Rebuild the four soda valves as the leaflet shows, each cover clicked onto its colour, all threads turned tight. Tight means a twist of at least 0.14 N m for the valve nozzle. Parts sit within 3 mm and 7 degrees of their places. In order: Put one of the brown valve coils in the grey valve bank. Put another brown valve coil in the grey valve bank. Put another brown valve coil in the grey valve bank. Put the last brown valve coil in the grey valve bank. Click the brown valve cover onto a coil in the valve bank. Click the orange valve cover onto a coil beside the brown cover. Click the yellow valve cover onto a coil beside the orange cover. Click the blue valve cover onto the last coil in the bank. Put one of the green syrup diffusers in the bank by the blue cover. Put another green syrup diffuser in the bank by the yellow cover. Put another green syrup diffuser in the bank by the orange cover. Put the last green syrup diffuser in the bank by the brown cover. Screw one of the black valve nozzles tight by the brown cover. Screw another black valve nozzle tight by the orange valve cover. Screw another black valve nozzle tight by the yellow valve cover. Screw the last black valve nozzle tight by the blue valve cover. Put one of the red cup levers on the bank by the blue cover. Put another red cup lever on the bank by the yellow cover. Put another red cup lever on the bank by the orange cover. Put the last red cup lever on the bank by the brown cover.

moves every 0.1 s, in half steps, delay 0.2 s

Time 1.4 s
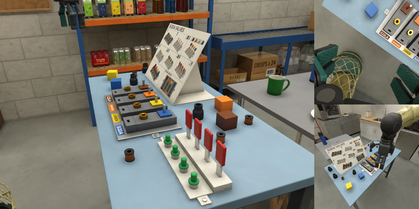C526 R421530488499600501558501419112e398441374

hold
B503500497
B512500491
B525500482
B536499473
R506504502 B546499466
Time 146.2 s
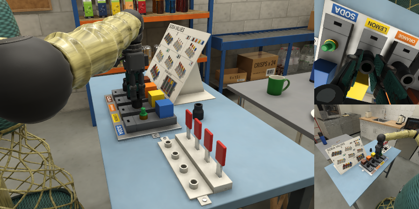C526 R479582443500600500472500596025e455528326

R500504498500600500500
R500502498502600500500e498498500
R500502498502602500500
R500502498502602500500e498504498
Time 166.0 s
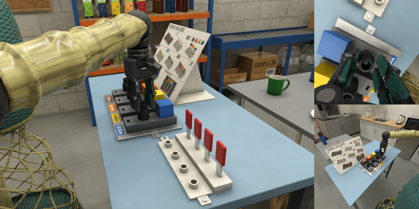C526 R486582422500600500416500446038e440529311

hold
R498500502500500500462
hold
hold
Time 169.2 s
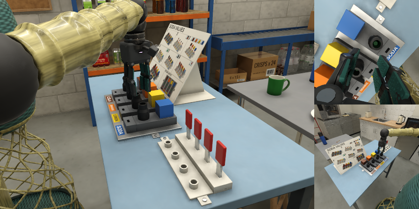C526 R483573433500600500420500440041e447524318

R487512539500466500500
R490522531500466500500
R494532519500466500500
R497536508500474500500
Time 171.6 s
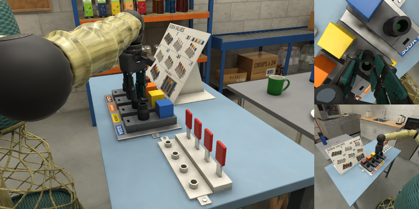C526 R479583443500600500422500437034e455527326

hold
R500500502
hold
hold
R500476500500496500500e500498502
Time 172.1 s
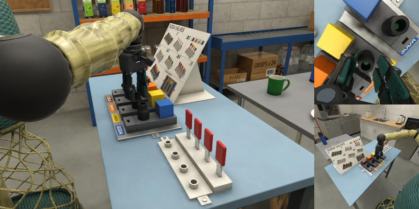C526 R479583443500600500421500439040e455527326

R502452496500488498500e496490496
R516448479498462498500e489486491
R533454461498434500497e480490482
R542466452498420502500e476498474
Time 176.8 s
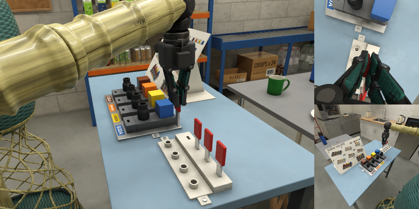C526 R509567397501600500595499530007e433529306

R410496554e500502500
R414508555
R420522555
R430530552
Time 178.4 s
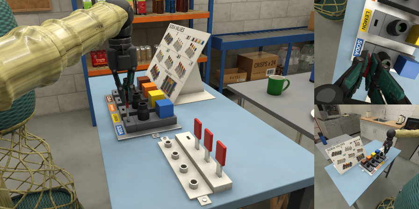C526 R474574418500600500595500530007e434529306

R498522502e500516498
R500518502e500510500
R500512500e500502502
Re498502498
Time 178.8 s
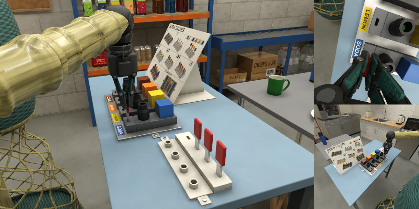C526 R474579418500600500595500530007e433531306

hold
hold
R500504500498500500517
hold
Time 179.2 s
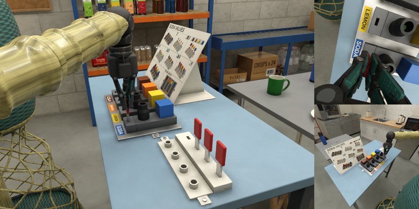C526 R474579418500600500595500530007e433531306

R498502502500500500500
R498498502
hold
hold
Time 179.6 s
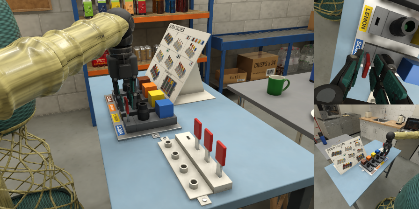C526 R474580418500600500595500530024e433531306

hold
R498478502
R502454500
R517442489
R536442475500500500503
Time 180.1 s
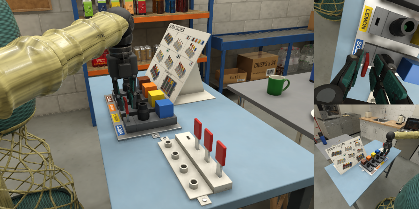C526 R474578418500600500595500530024e433531306

R559456457
R572472448e492504495
R580484443
R582494443498500500504
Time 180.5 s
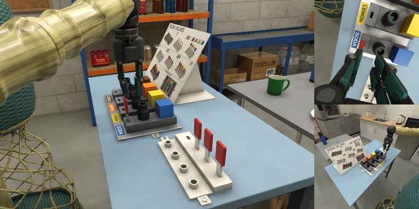C526 R484565411500600501595500531027e432528305

R580498443
R580500443
R580506443
R580512443
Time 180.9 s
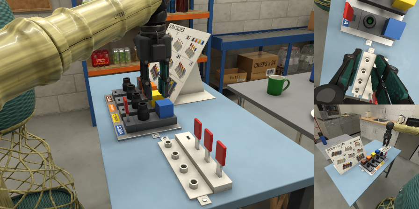C526 R499564400499600500595501531031e431528305

R576518448e508508505
R566524452e508510505
R546528468e506510503
R527526484e504510502
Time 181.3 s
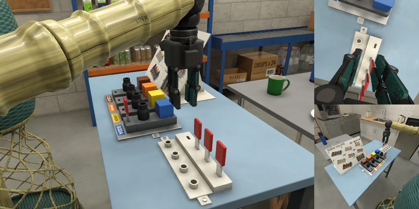C526 R516566388499600500595501531031e433529306

R512518495e500504500
Re498502498
hold
hold
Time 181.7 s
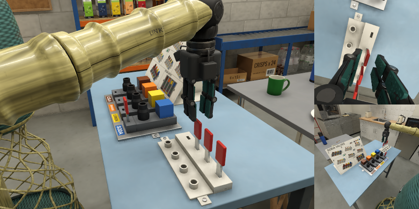C526 R523572383499600500595500531031e434530306

R500520500
R500540500
R500546500
R498540500
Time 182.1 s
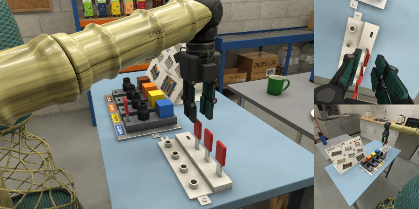C526 R523575383500600500595500531031e433531306

R498522502
R498506502
hold
R498498502500500500469
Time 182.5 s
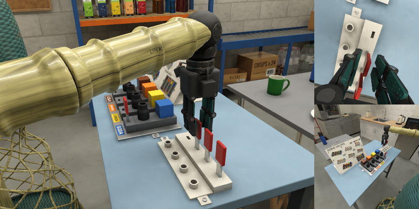C526 R523582383500600500595500531031e433532306

hold
hold
hold
hold
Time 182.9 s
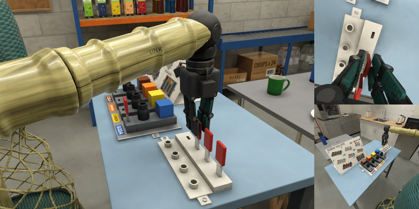C526 R523582383500600500595500531008e433532306

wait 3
R500476500
R496450502
R483430515
R471424533e506486505
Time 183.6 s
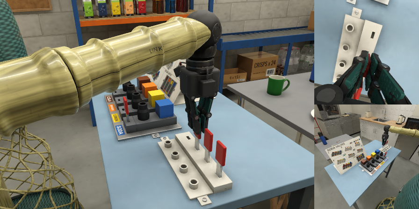C526 R523580383500600500595500531007e433532306

R454432550500500500500e506494503
R439448561
R431462570
R428470574
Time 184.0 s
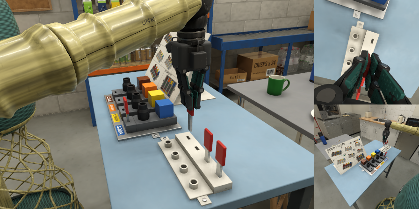C526 R516563391501600500595499530007e434528306

R428476574
R428484574
R426490574e524494520
R426494576e526496520
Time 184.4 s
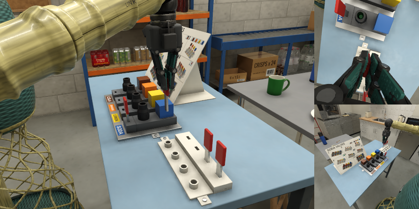C526 R500557406501600500595499530007e437525309

R426502576e530492526
R426506576e532492525
R428518574e535496529
R430528572e537500533
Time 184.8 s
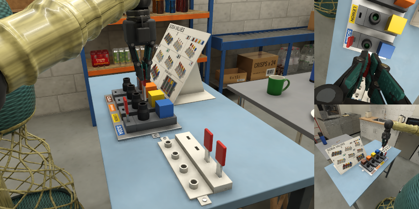C526 R486556420501600500595500530007e441524313

R439544563
R452554550
R470552531
R487540513
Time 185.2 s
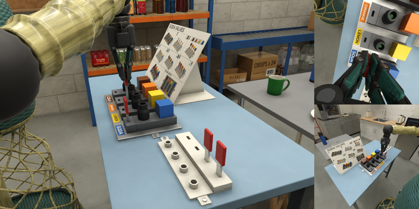C526 R470564436500600499595500530007e450524321

R496522504
hold
hold
hold
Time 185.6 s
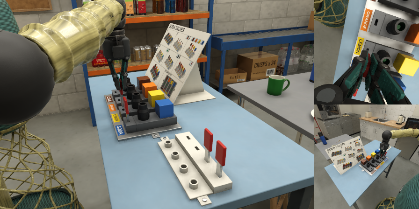C526 R467571439500600500595500530007e451526321

R498506502
R498514504
R500516504e504514504
R500514502
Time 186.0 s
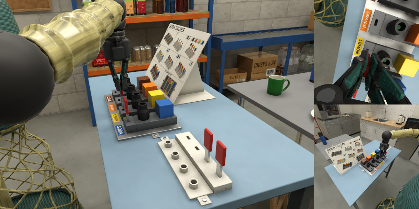C526 R467572439500600500595500530007e451526321

R500518502
R498522500
R498522500
R500518502
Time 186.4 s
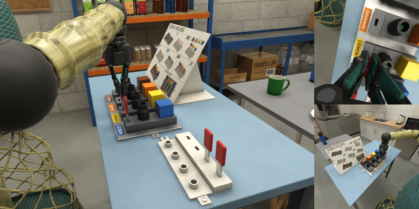C526 R467576440500600500595500530007e452528322

R500510502
hold
hold
R498504500500500500517
hold
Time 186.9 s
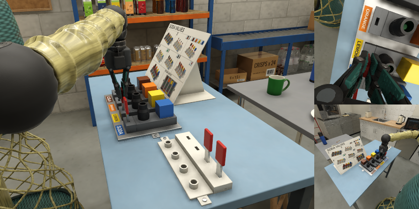C526 R467579440500600500595500530007e451529321

hold
hold
hold
hold
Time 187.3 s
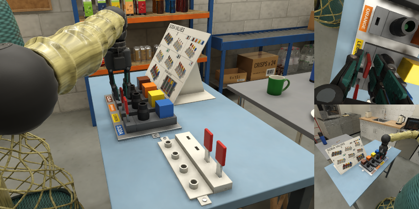C526 R467579439500600500595500530024e451529321

R500476502
R504452498
R520440478e485486485
R538444455500500500503
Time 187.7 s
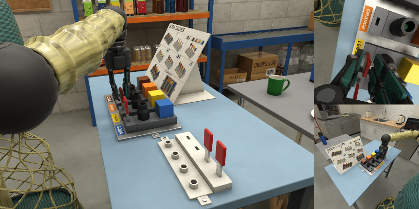C526 R467576439500600500595500530024e451527321

R555460433
R564476423
R568486420e455510462
R570490420e461514469
